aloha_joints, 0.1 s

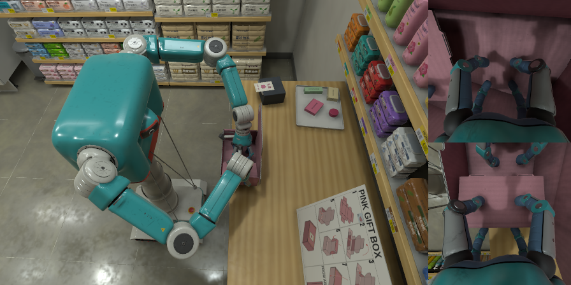R joints 52 37 -46 98 -108 89 -74, 458 -120 932, 1 30 -95, 69 -69 -21, 68, tips 0 -41 124, 41 0 123, 0 40 123, -41 0 123. L joints 82 27 -91 80 -85 52 -155, 475 3 883, 2 -31 -95, -75 63 -22, 50, tips 0 32 123, 32 0 123, 0 -32 123, -32 0 123. Torso joints 492. Base. Camera 430 -581 1891, -7 54 -84, 100 6 -5
[1.433, 0.466, -1.596, 1.398, -1.492, 0.911, -2.702, 0.40, 0.000, 0.032, 0.123, 0.032, 0.000, 0.123, 0.000, -0.032, 0.123, -0.032, 0.000, 0.123, 0.911, 0.642, -0.797, 1.712, -1.878, 1.551, -1.298, 0.54, 0.000, -0.041, 0.124, 0.041, 0.000, 0.123, 0.000, 0.040, 0.123, -0.041, 0.000, 0.123, 0.492, 0.000, 0.000, 0.000]

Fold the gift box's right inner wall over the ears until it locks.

[1.407, 0.453, -1.593, 1.367, -1.477, 0.903, -2.741, 0.40, 0.000, 0.032, 0.123, 0.032, 0.000, 0.123, 0.000, -0.032, 0.123, -0.049, 0.000, 0.127, 0.953, 0.620, -0.857, 1.708, -1.949, 1.585, -1.252, 0.54, 0.000, -0.041, 0.123, 0.042, 0.000, 0.124, 0.000, 0.040, 0.123, -0.041, 0.000, 0.123, 0.491, 0.000, 0.000, 0.000]
